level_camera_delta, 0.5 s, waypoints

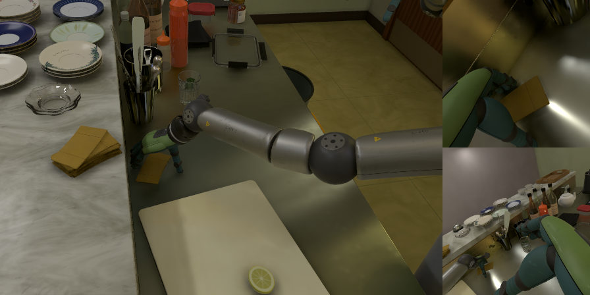R 354 368 941, -72 52 -45, -62 -19 76, 96, tips 15 -12 123, 21 106 124, 4 106 125, -13 107 122, -28 104 102. L -112 777 812, -1 100 0, 97 1 -26, 96, tips 15 9 124, 21 -103 125, 4 -103 125, -12 -103 122, -28 -99 105. Camera 1640, 4 66 75, 100 -6 0

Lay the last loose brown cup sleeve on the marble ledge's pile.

R500500500 L501500500500499499473t500484500i500514500m500516500r500513500l500514504
